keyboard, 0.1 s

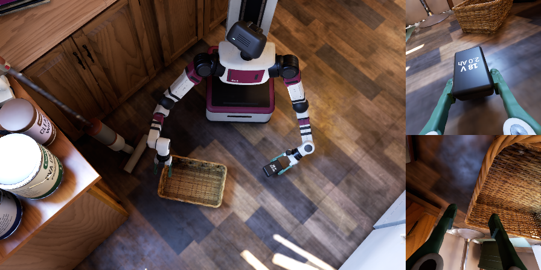R -207 2030 476, -9 86 -49, 98 0 -18, 65. L 435 2113 532, -77 50 -41, -47 0 88, 66. Camera 2190, 1 95 32, 100 -1 0

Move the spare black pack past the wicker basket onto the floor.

R> f4 L> f5 x10
